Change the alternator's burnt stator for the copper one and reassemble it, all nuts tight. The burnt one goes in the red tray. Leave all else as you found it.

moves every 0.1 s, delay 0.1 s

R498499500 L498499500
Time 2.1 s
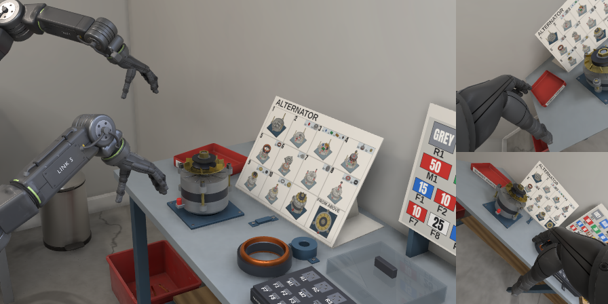C524 R450653542500600500584500554081t513490603i518589604m503590605r489590602l476588586e386637475 L437628650500600500416500446081t513510603i518411604m503410605r489410602l476412586e348580669

R498497500 L498497500
R499492500e501493500 L498492500e501494499
R499484501e501484500 L499485500e501486500
R499476501e501476500 L499476500e501477500
R498469501e501471500 L498470501e501472499
R498466500e502471501 L498466501e501471499
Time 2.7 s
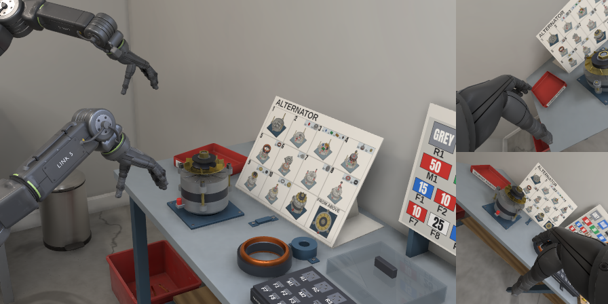C524 R450649542500600500584500554081t513490603i518589604m503590605r489590602l476588586e387633476 L437624650500600500416500446081t513510603i518411604m503410605r489410602l476412586e348576669

R498466500e502470501 L498467500e501471499
R499467500e502470501 L498467500e501472499
R499470500e501471500 L498470500e501473499
R499473500e500473500 L498473500e501474499
R498473500e500473500 L498473501e501474499
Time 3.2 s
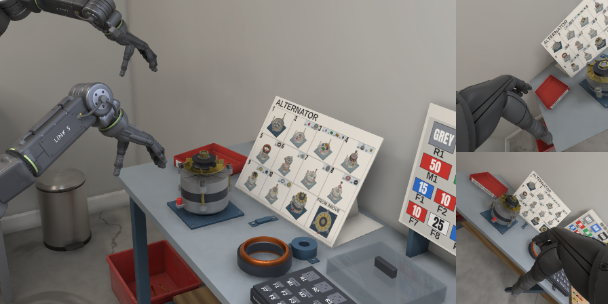C524 R450636542500600500584500554081t513490603i518589604m503590605r489590602l476588586e387621476 L437610650500600500416500446081t513510603i518411604m503410605r489410602l476412586e347564669

R498474500e500474500 L498474501e501474499
R498473500e500474500 L498474501e501475500
R498474501e500474500 L498474500e502475500
R498474501e500473500 L499474500e502475500
R498477501e499473500 L499477500e502475500
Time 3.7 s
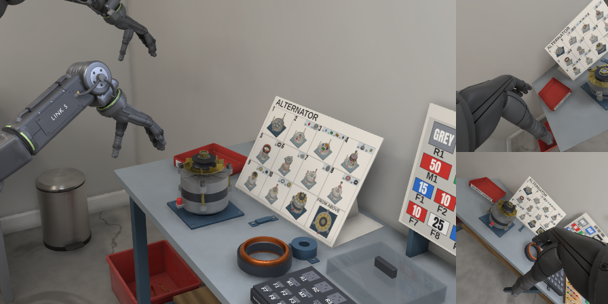C524 R450625542500600500584500554081t513490603i518589604m503590605r489590602l476588586e387610476 L437600650500600500416500446081t513510603i518411604m503410605r489410602l476412586e347553669

R499483500e498479499 L498484500e502480500
hold
hold
hold
hold
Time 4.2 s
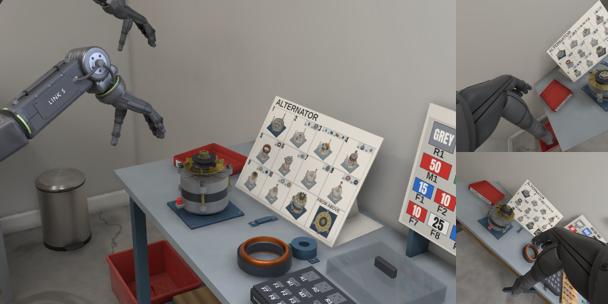C524 R450619542500600500584500554081t513490603i518589604m503590605r489590602l476588586e386603475 L437594650500600500416500446081t513510603i518411604m503410605r489410602l476412586e348546669

B501498500
B505492498
B512483496
B520472494
L505501498 B527462493
B532453491
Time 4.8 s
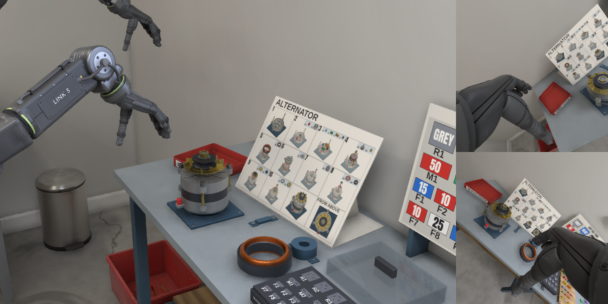C524 R455618539501600500585500553081t513490603i518589604m503590605r489590602l476588586e393603472 L443593647500600500415500447081t513510603i518411604m503410605r489410602l476412586e356546666

B536448489
B538445489
L497498499 B538445489
B537446489
B534450489
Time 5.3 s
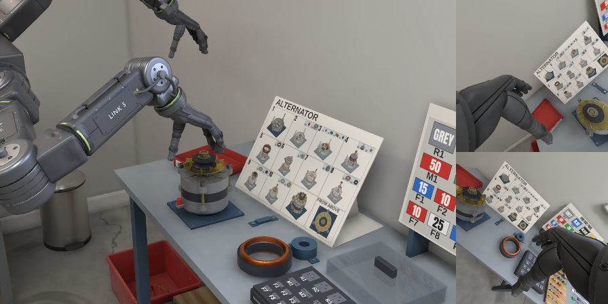C524 R485619520500600500586500550081t513490603i518589604m503590605r489590602l476588586e418603456 L477594628500600500414500450081t513510603i518411604m503410605r489410602l476412586e388546652

B530456491
B525464493
B519473495
B512483496
hold
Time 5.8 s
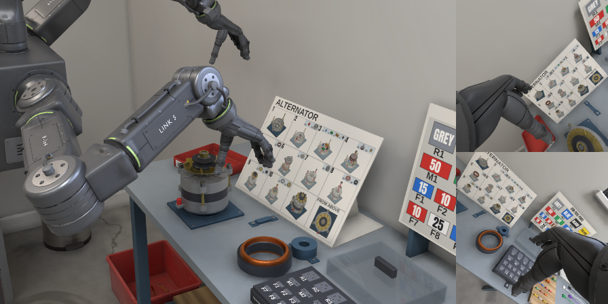C524 R507619504500600500588500548081t513490603i518589604m503590605r489590602l476588586e438603443 L503594613499600500412500452081t513510603i518411604m503410605r489410602l476412586e413545640

hold
hold
hold
hold
hold
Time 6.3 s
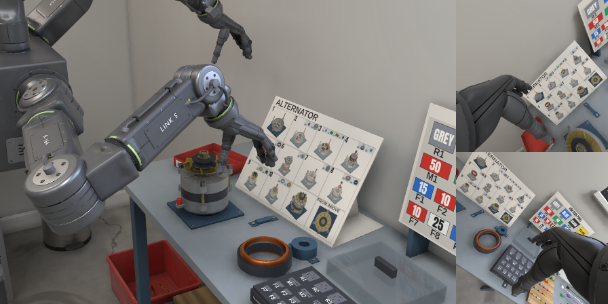C524 R507618504500600500588500547081t513490603i518589604m503590605r489590602l476588586e439603442 L503593613500600500412500453081t513510603i518411604m503410605r489410602l476412586e416545639

hold
hold
hold
L497499501
Li499500500m500508500r500503501
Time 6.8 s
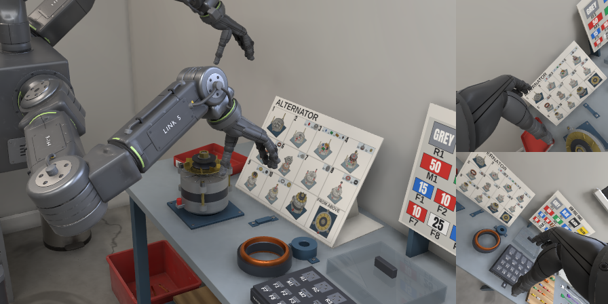C524 R508619504500600500588500547081t513490603i518589604m503590605r489590602l476588586e439603442 L504594612500600500412500453081t513510603i518411604m503410605r489410602l476412586e416546638

Li497500500m500529494r500520500l501510505
Li496500500m501546476r501549484l504536503
Li496500500m502541464r502550462l506553484
Lm502522468r502531458l504541461
Ll502517464
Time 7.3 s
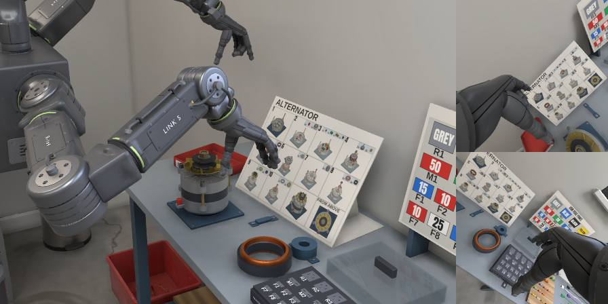C524 R508619504500600500588500547081t513490603i518589604m503590605r489590602l476588586e439603442 L504594612500600500412500453064t513510603i514411604m504457583r490458586l480451588e416546638

Lm500502494l500501480
Lm500500496r500500495l501500495
Lr500499496l500500497
Ri499500500m500492500r500497501 Ll500500499
Ri497500500m500471494r500480500l501490505
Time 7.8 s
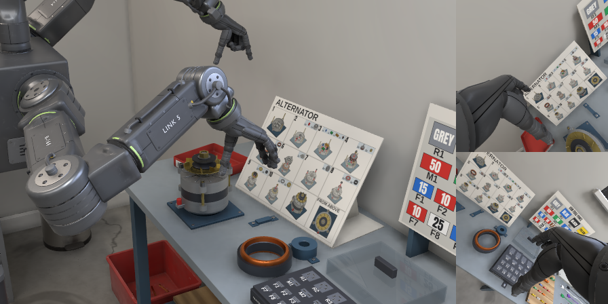C524 R508619504500600500588500547081t513490603i518589604m503590605r489590602l476588586e439603442 L504594612500600500412500453060t513511603i513412604m505463563r492467556l482468551e416546638

Ri496500500m501454476r501451484l504464503
Ri496500500m502459464r502450462l506447484
Rm502478468r502469457l504459461
Rr501491473l502483464
Rl500499480
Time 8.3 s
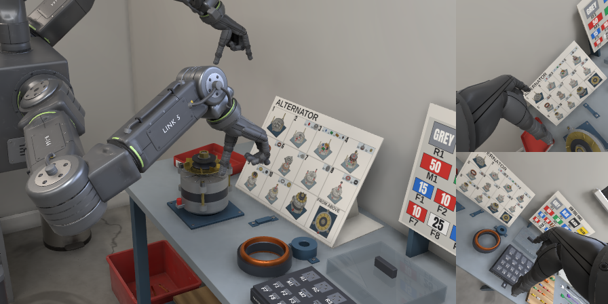C524 R508619504500600500588500547061t513490603i513589604m505538571r491534568l482533571e439603442 L504594612500600500412500453060t513511603i513412604m505463563r492466555l482468550e416546638

Rm500500496l501500496
Rr500501496l500501497
R498500500r500501497l500500499
R498502500502501501500
R498504501503503502500
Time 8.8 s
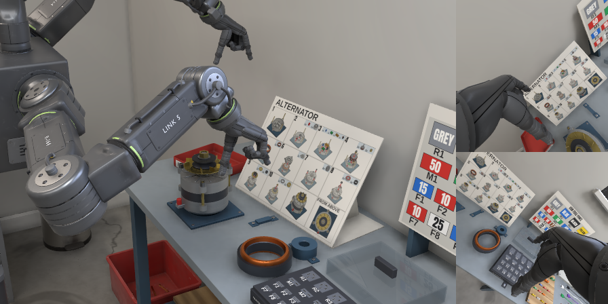C524 R508619504500600500588500547061t513489603i513589604m505537563r491533556l482533550e439603442 L504594612500600500412500453060t513511603i513412604m505463563r492466555l482468550e416546638

R498507501505505503500l500500499e498508500
R497509502507506504500e498513501
R496512504509508505500e499519503
R496515506511509507500e500520504
R496518510513509509500e499523504
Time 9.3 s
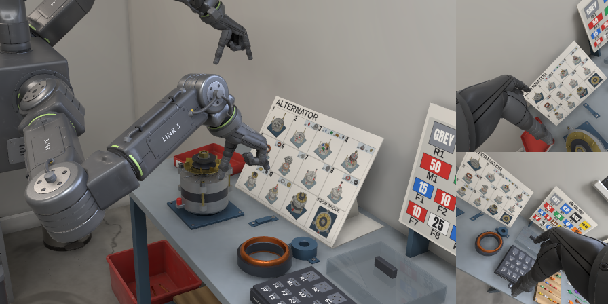C524 R508622504496600508591501541061t513489603i513589604m505537563r491533556l482532550e438606442 L504594612500600500412500453060t513511603i513412604m505463563r492466555l482468550e416546638

R496520514515510510500e500525506
R495521520516510511500e503529509
R494523528518510512500e505533512
R494523536519508513500e509536516
R493521545521507515500e512538520
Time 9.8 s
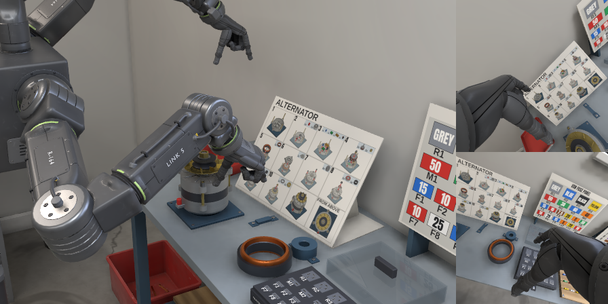C524 R506631511484594530595507529061t513489603i513589604m505537563r491533556l482532550e439617445 L504594612500600500412500453060t513511603i513412604m505463563r492466555l482468550e416546638

R491518555521505516500e518538525
R489514566521503517500e524537531
R486509576521500517500e528536536
R481502584520497518500e534532542
R475495590518494518500e539527548
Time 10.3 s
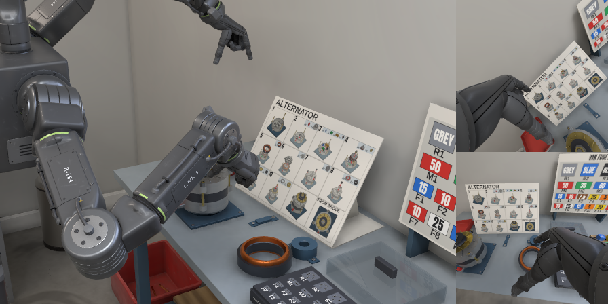C524 R502638535467576557594521526061t513489603i513589604m505537563r491533556l482532550e446633455 L504594612500600500412500453060t513511603i513412604m505463563r492466555l482468550e416546638

R468488595514491517500e544520553
R460482596511489515500e547511557
R451478595507487513500e549501560
R443477590503485511500e550491562
R437478582499484508500e550480563
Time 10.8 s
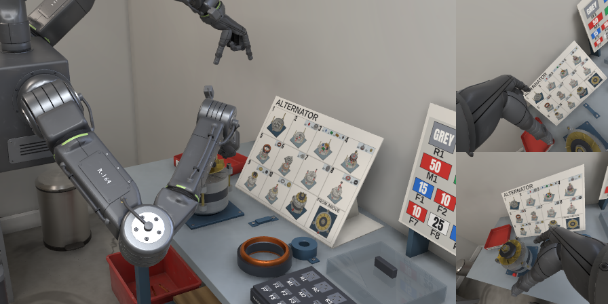C524 R489633574444553564583536543061t513489603i513589604m505537563r491533556l482532550e464640477 L504594612500600500412500453060t513511603i513412604m505463563r492466555l482468550e416545638

R433482573494484505500e548469562
R432489561490486501500e544459560
R434497549486488497500e539449558
R440506537483490494500e533442554
R450515525481493490500e526436550
